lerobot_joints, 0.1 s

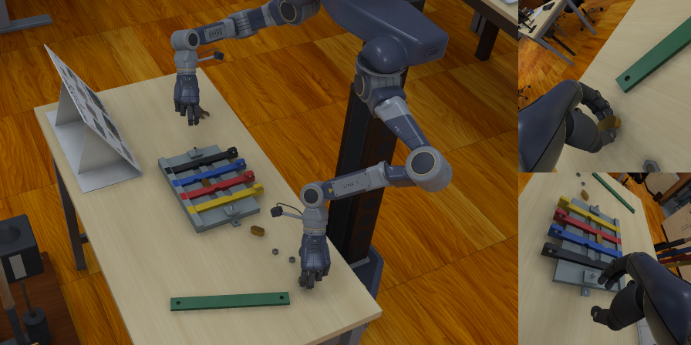R joints 68 53 -81 98 81 -77 -46, 438 -200 972, -1 0 -100, 36 93 0, 35, tips 14 22 124, 24 71 125, 7 71 126, -10 40 66, -22 39 59. L joints 79 78 -129 103 27 -70 119, 382 435 870, 0 0 -100, -44 -90 0, 16, tips 15 -31 124, 23 -62 125, 6 -62 125, -10 -41 66, -21 -39 59. Torso joints 664. Base. Camera 1056 1321 2307, -36 -63 -69, -89 45 5
{"right_j1.pos": 68.4, "right_j2.pos": 53.4, "right_j3.pos": -80.6, "right_j4.pos": 98.4, "right_j5.pos": 80.9, "right_j6.pos": -76.7, "right_j7.pos": -46.3, "right_grip.pos": 36, "right_thumb_x.pos": 14.5, "right_thumb_y.pos": 21.6, "right_thumb_z.pos": 124.2, "right_index_x.pos": 23.7, "right_index_y.pos": 71.2, "right_index_z.pos": 125.0, "right_middle_x.pos": 6.8, "right_middle_y.pos": 71.3, "right_middle_z.pos": 125.6, "right_ring_x.pos": -9.6, "right_ring_y.pos": 40.2, "right_ring_z.pos": 66.2, "right_little_x.pos": -21.6, "right_little_y.pos": 38.8, "right_little_z.pos": 59.3, "left_j1.pos": 78.8, "left_j2.pos": 78.3, "left_j3.pos": -128.9, "left_j4.pos": 103.5, "left_j5.pos": 26.6, "left_j6.pos": -69.5, "left_j7.pos": 118.8, "left_grip.pos": 17, "left_thumb_x.pos": 15.0, "left_thumb_y.pos": -30.6, "left_thumb_z.pos": 124.3, "left_index_x.pos": 23.4, "left_index_y.pos": -61.9, "left_index_z.pos": 125.0, "left_middle_x.pos": 6.5, "left_middle_y.pos": -62.0, "left_middle_z.pos": 125.1, "left_ring_x.pos": -9.6, "left_ring_y.pos": -40.7, "left_ring_z.pos": 65.5, "left_little_x.pos": -21.4, "left_little_y.pos": -38.8, "left_little_z.pos": 59.2, "t1.pos": 664.4, "forward.pos": 0.0, "left.pos": 0.0, "turn_left.pos": 0.0}

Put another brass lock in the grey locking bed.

{"right_j1.pos": 68.4, "right_j2.pos": 53.4, "right_j3.pos": -80.6, "right_j4.pos": 98.4, "right_j5.pos": 80.9, "right_j6.pos": -76.7, "right_j7.pos": -46.3, "right_grip.pos": 36, "right_thumb_x.pos": 14.6, "right_thumb_y.pos": 21.1, "right_thumb_z.pos": 124.2, "right_index_x.pos": 24.0, "right_index_y.pos": 70.5, "right_index_z.pos": 125.0, "right_middle_x.pos": 6.8, "right_middle_y.pos": 71.4, "right_middle_z.pos": 125.6, "right_ring_x.pos": -9.6, "right_ring_y.pos": 40.2, "right_ring_z.pos": 66.3, "right_little_x.pos": -21.1, "right_little_y.pos": 39.7, "right_little_z.pos": 58.7, "left_j1.pos": 78.8, "left_j2.pos": 78.4, "left_j3.pos": -128.9, "left_j4.pos": 103.6, "left_j5.pos": 26.7, "left_j6.pos": -69.6, "left_j7.pos": 118.8, "left_grip.pos": 0, "left_thumb_x.pos": 17.0, "left_thumb_y.pos": -52.6, "left_thumb_z.pos": 116.7, "left_index_x.pos": 22.6, "left_index_y.pos": -52.7, "left_index_z.pos": 122.4, "left_middle_x.pos": 5.5, "left_middle_y.pos": -53.0, "left_middle_z.pos": 121.4, "left_ring_x.pos": -9.7, "left_ring_y.pos": -40.7, "left_ring_z.pos": 62.6, "left_little_x.pos": -20.8, "left_little_y.pos": -38.8, "left_little_z.pos": 56.6, "t1.pos": 664.4, "forward.pos": 0.1, "left.pos": 0.0, "turn_left.pos": 0.0}
